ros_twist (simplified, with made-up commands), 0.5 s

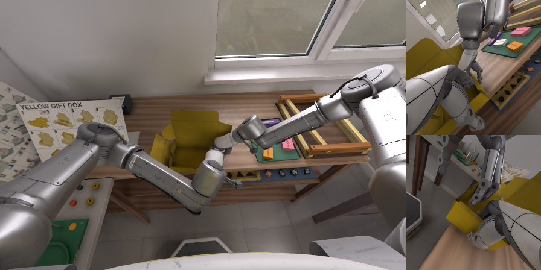R 531 -117 25, 2 6 -100, 1 100 6, 3, tips 18 44 132, 24 64 135, 6 63 134, -11 63 130. L 432 -85 94, 8 -2 -100, -97 24 -9, 87, tips 10 0 134, 25 -103 135, 7 -103 136, -11 -103 131. Base. Camera 132 -7 702, 62 -5 -78, -8 -100 0

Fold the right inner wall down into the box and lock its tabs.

right_twist: {linear: {x: 0.048, y: -0.039, z: -0.001}, angular: {x: 0.00, y: 0.01, z: 0.21}}
right_gripper: {position: 0.000}
right_thumb: {thumb_x: -0.002, thumb_y: -0.002, thumb_z: 0.000}
right_index: {index_x: 0.000, index_y: 0.000, index_z: 0.000}
right_middle: {middle_x: 0.000, middle_y: 0.000, middle_z: 0.000}
right_ring: {ring_x: 0.000, ring_y: 0.000, ring_z: 0.000}
left_twist: {linear: {x: 0.043, y: -0.062, z: 0.000}, angular: {x: 0.00, y: 0.00, z: 0.19}}
left_gripper: {position: 0.086}
left_thumb: {thumb_x: 0.000, thumb_y: 0.000, thumb_z: 0.000}
left_index: {index_x: 0.000, index_y: 0.000, index_z: 0.000}
left_middle: {middle_x: 0.000, middle_y: 0.000, middle_z: 0.000}
left_ring: {ring_x: 0.000, ring_y: 0.000, ring_z: 0.000}
cmd_vel: {linear: {x: 0.000, y: 0.000}, angular: {z: 0.000}}
